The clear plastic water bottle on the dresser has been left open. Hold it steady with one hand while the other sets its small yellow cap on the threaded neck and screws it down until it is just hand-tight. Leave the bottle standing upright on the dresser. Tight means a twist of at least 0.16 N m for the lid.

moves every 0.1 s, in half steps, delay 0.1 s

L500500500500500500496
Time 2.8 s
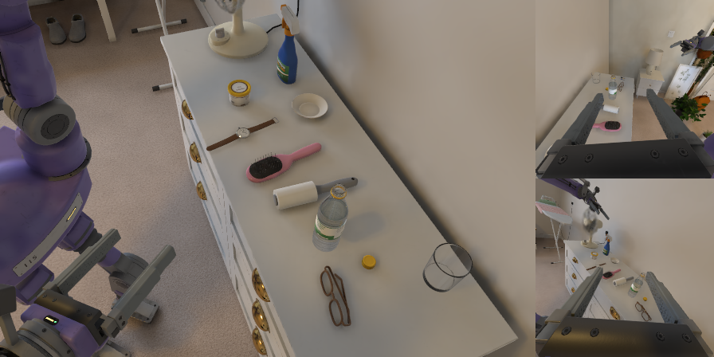C553 R462624314543518589589475462080e360597329 L478620454543531415416480450080e386594427

R508510506500502500500 L510510493502500500500
R521524517502506502500 L525524482508500502500
R536540528504510504500 L544540467514500505496
R548554537504512506500 L559554456518498507500
R553560543504514506500 L567562448519498509496
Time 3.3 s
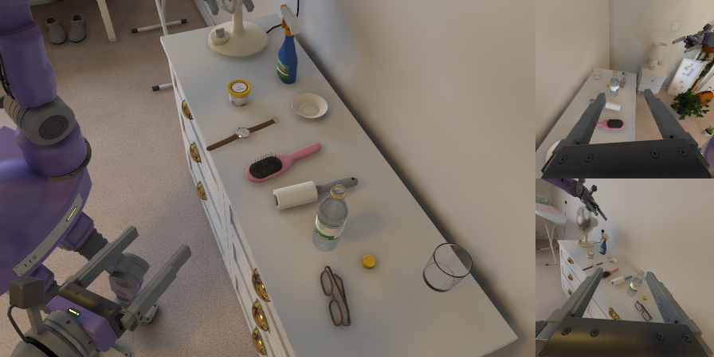C553 R469632319548517586587479456080e361597330 L487628448542539418416481449072e387594426

R555562545504516506500 L569564448522498507500
R557562544504516506500 L567564450522498507496
R557562544504516506500 L567564450522498507500
R555562543504516506500 L569562448520498507496
R555562543502516506500 L569560448520496507500
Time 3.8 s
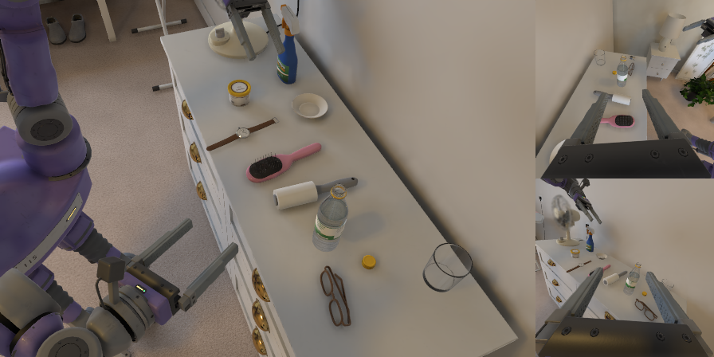C553 R484648332558517579581486443080e365599330 L505645434539557427418485445060e392595427

R557562544502516506500 L569560448522496507496
R555562543504516506500 L569560448522498507500
R557562544504516506500 L569558448522498507496
R557560544504516506500 L569558448522498507500
R557560544504516506500 L569556448520498507496
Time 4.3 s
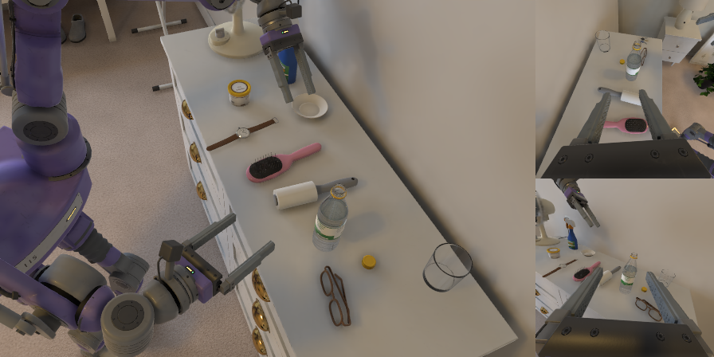C553 R500665344568518571573492432080e375603330 L524661419535572441420491441052e403599428

R557560544504516506500 L571556448520498507500
R557560544504516506500 L571556448520498507500
R559558544504516506500 L571554448522498507500
R559558546504514506500 L571552446522498507500
R559556546502512504500 L571550446520498507500
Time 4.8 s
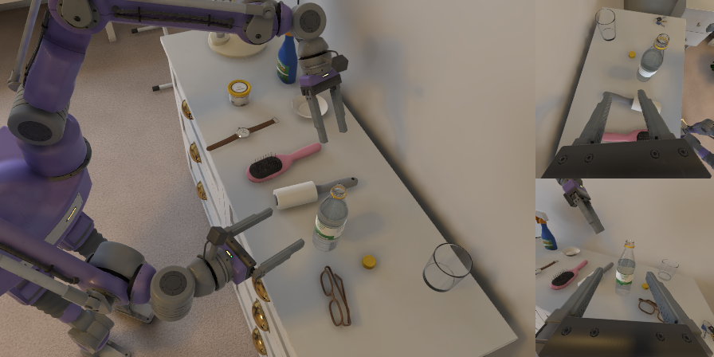C553 R516681356577519561563499422080e388610332 L543676405530585456421496438048e421609425

R554548539502510504500 L563544452518498507500
R544536533 L550532463514498505500
R527522522 L531518478510498503500
L513508491504500500500
R500500500
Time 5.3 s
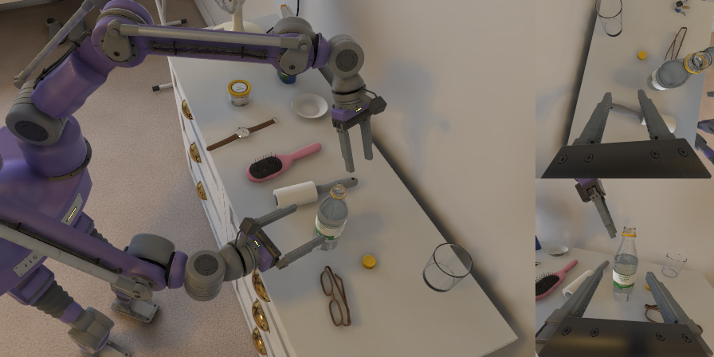C553 R525689363579520558559500419080e396617335 L555683397527590466422500437048e434621421

hold
hold
R510504507
R525508516
R542514529
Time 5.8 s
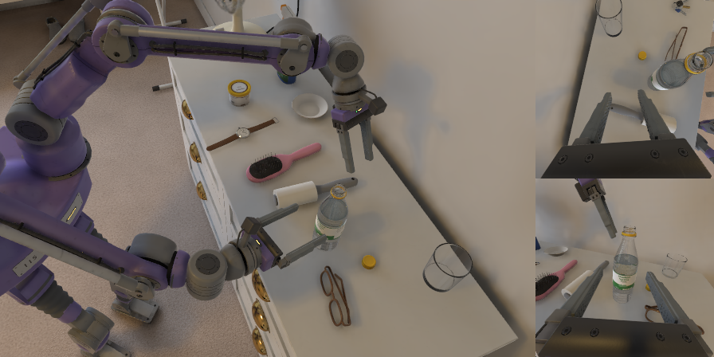C553 R527690364579520558559500420080e397618335 L555683397527590466422500437048e434621421

R558518538
R562518542
R556516538500500500496
R540512531
R525508520
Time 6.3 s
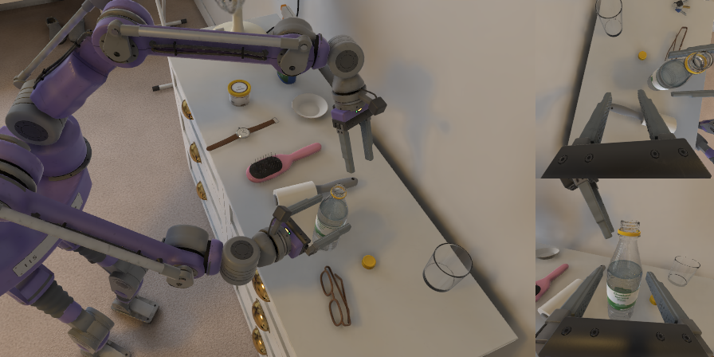C553 R542694374579520558560500420080e406628339 L555683397527590466422500437048e434621421

R513502511
hold
R500500500500500500496
hold
R500500498500500500496
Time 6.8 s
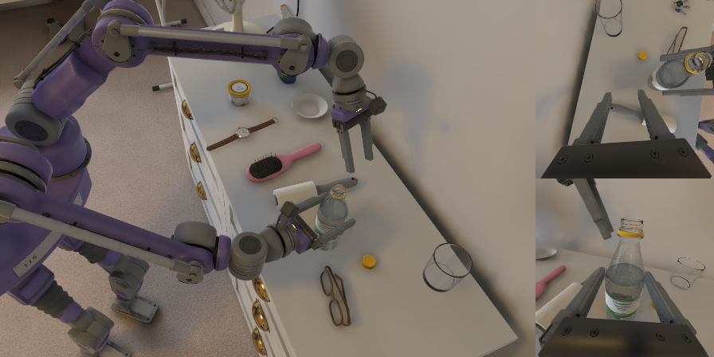C553 R543695375579520558559500420072e407629340 L555683397527590466422500437048e434621421

hold
R500500500500500500496
hold
R500500500500500500496
hold
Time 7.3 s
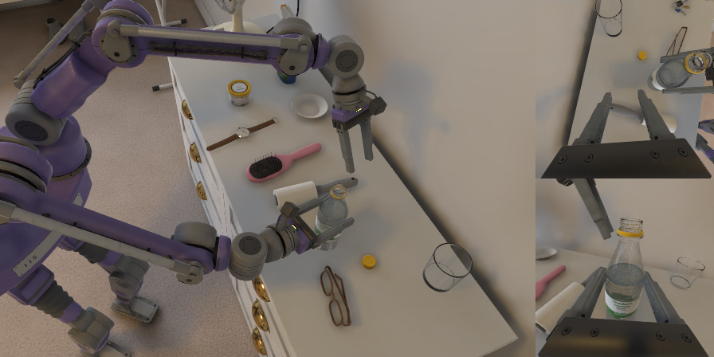C553 R543695375579520558559500420063e407629340 L555683397527590466422500437048e434621421

hold
R500500500500500500496
R500498500
R500492500500500500496
R500486500
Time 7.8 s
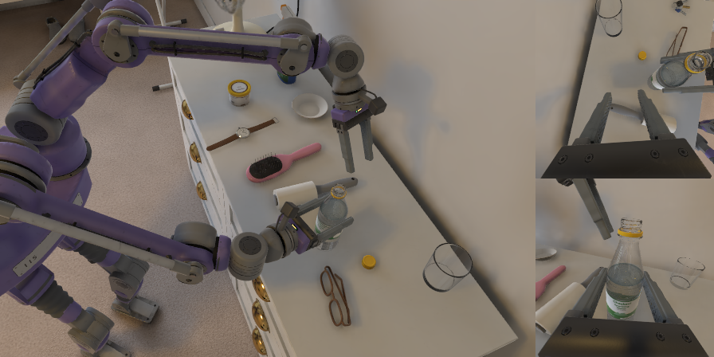C553 R543694375579520558559500420060e407629340 L555683397527590466422500437048e434621421

R500482500500500498506
R500486500
R498492500500500500500
hold
hold
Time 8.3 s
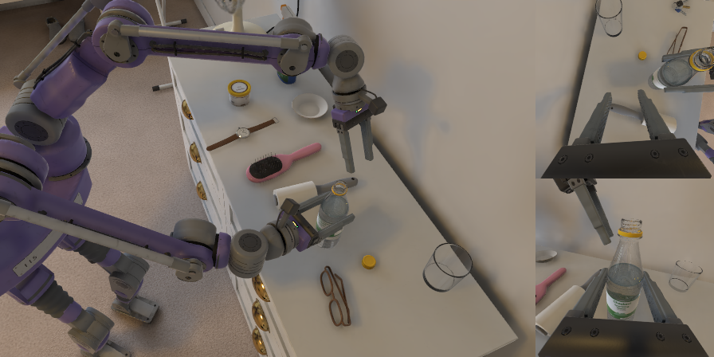C553 R543692375579520558559500420059e406628340 L555683397527590466422500437048e434621421

L500502496
R490498493 L501512480
R477498485 L504526462
R458498473 L506540440
R440498464 L509550426
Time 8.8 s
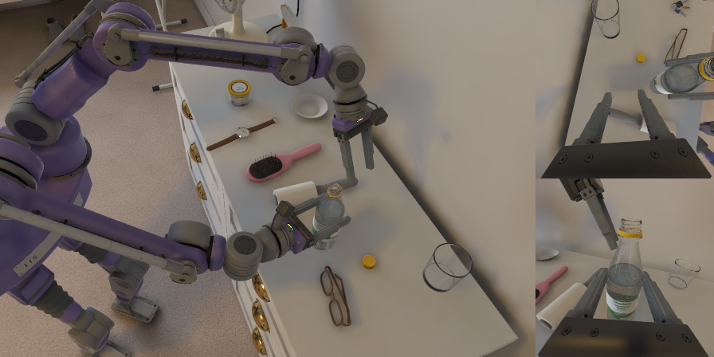C553 R539692372579520558559500420059e404625338 L556689389527590466422500437048e435623419

R430498458 L509556418
R432500458 L507556420
R444506466 L507554422
R459510475 L508550428
R479512487 L507538444
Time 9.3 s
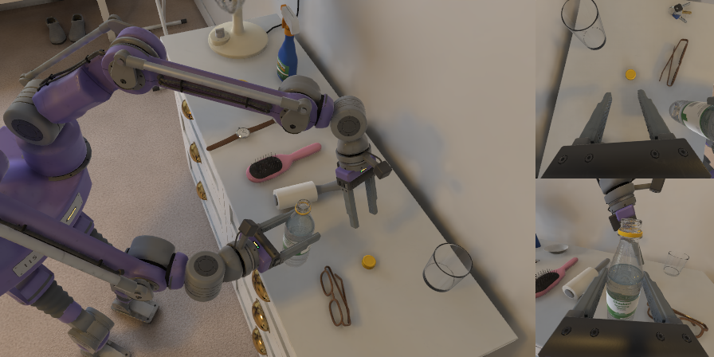C553 R523693363579520558559500420059e397618334 L558703369527590466422500437048e440631410

R492512494 L504526464
R498508500 L501512484
hold
hold
hold
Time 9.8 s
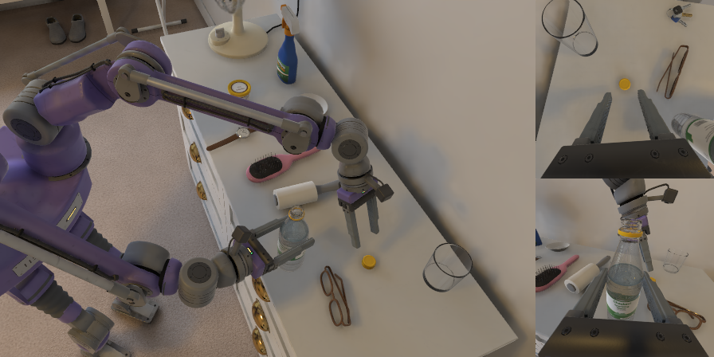C553 R522694362579519558559500420059e397618334 L558707364527590466422500437048e441633408

hold
L500500500
L502508496
L509524491
L513540485
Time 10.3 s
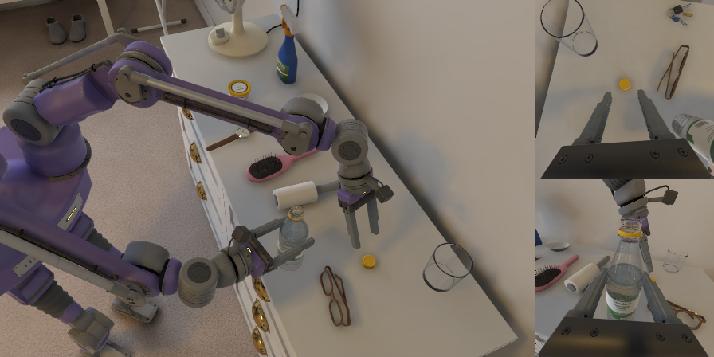C553 R522694362579520558559500420059e397618334 L559709363527590466422500437048e442635408

L517556479
L517558479
L515550481
L511536485500500500496
L507522490
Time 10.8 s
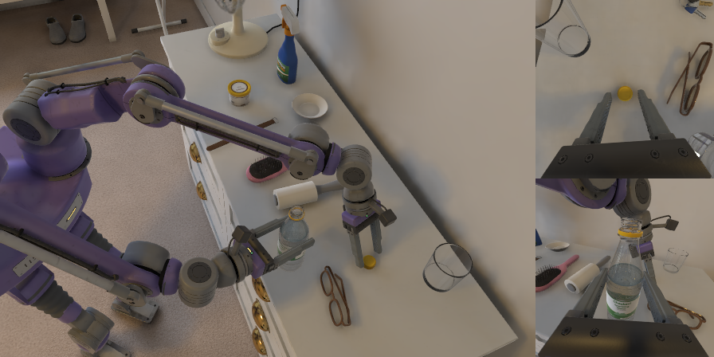C553 R522694362579520558559500420059e397618334 L563722358527590466422500437047e447646405

L504512496
L502504498500500500496
hold
L500500500500500500496
hold
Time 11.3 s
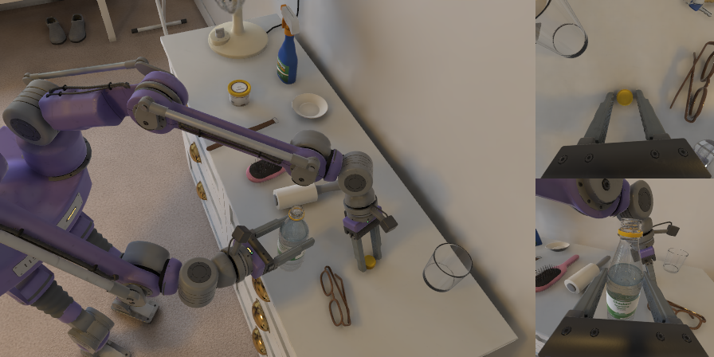C553 R522694362579520558559500420059e397618334 L563723357527590466422500437036e448648405

L500500502500498500496
hold
L500500500500500500496
hold
L500500500500500500496
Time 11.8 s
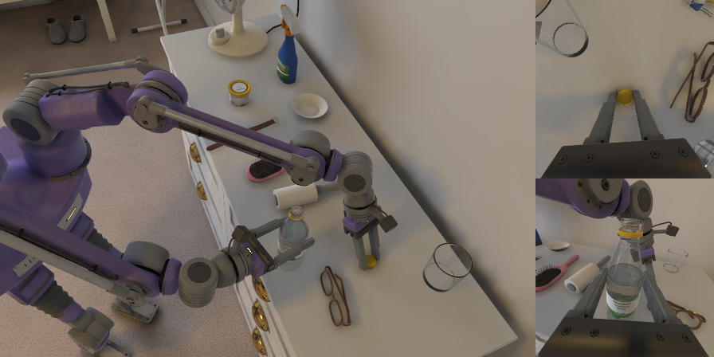C553 R522694362579520558559500420059e397618334 L563723357527590466422500437031e448648405

L500496500
L500492500
L500478500
L500460500
L500450500
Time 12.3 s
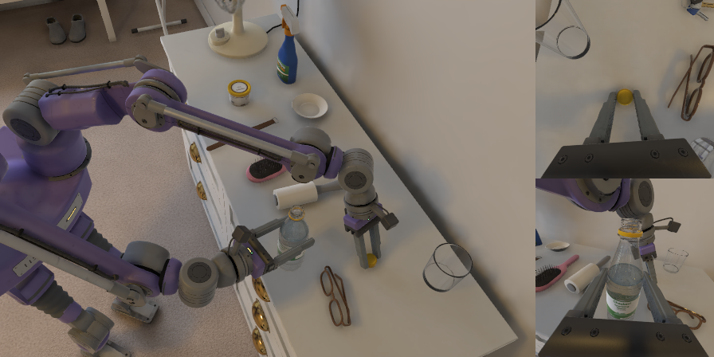C553 R522694362579520558559500420059e397618334 L563719357527590466422500437031e447646405

L500450500
L500462500
hold
hold
hold
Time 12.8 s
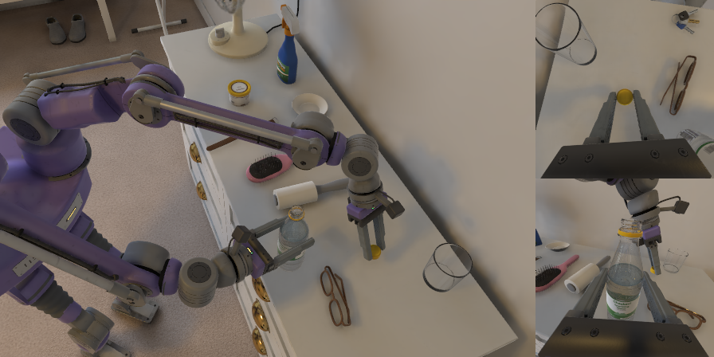C553 R522694362579520558559500420059e397618334 L563711357527590466422500437031e446644405

hold
L494476502500502500500
L488450505
L480424507500502500500
L472408506500504500500
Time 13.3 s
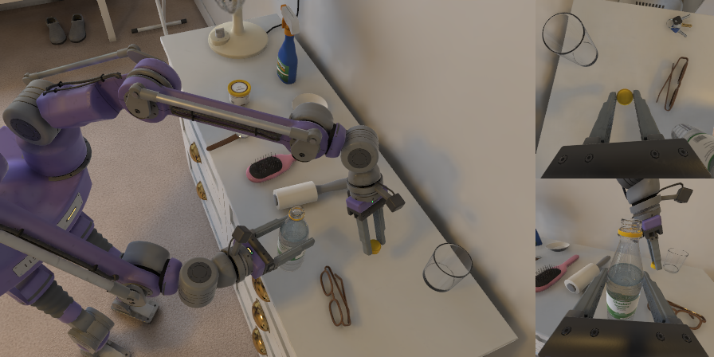C553 R522694362579520558559500420059e397618334 L561702358527590466422500438031e444639406

L463402508500504500500
L455404507500504500500
L446410505
L438416504500504500500
R500502500 L428424504500504500500
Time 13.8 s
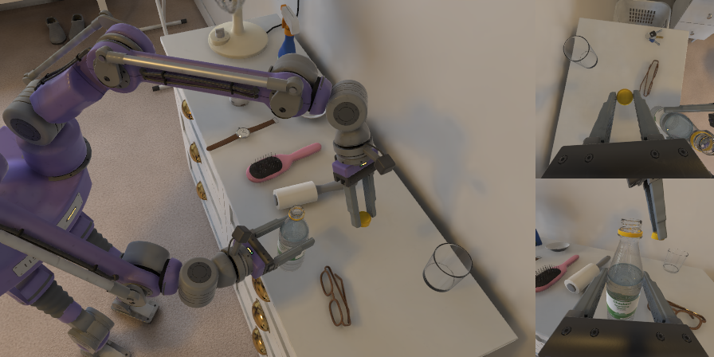C553 R522694362579519558559500420059e397618334 L548677360526590465420500441031e431621409

L420434501500504500500
L410450500500504500500
L404464500500504502500
L406488498500504502500
L416508499
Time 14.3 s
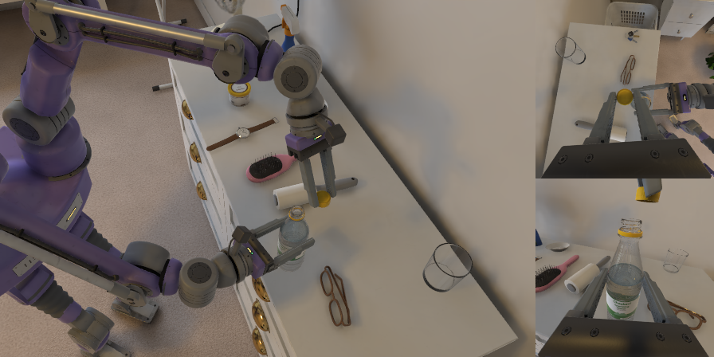C553 R522694362579519558559500420059e397618334 L524665360525590464418500443031e409603413

L446520501
L476522501500502502500
L494514498
L500506498
hold
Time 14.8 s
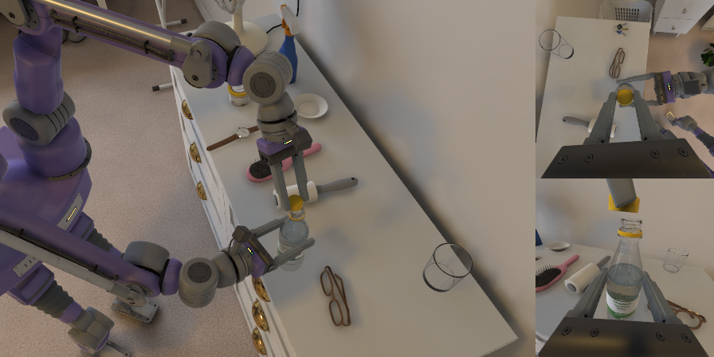C553 R522694362579520558559500420059e397618334 L516669360524590464417500444031e403600415

hold
L504500496500500500492
L508500493
L509500491
L506502492
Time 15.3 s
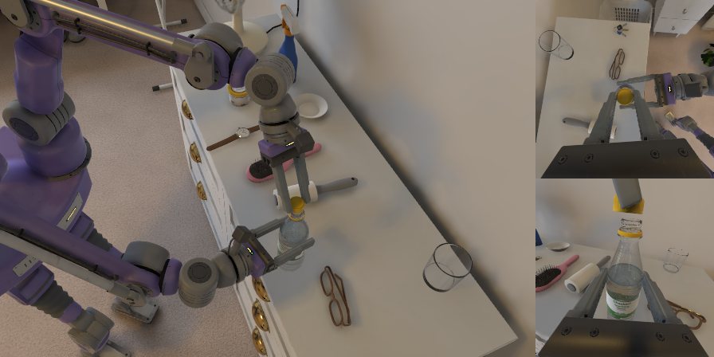C553 R522694362579520558559500420059e397618334 L517669358524590464417500444031e405601414

hold
L502504500
L500506500
L500508500
L500510500
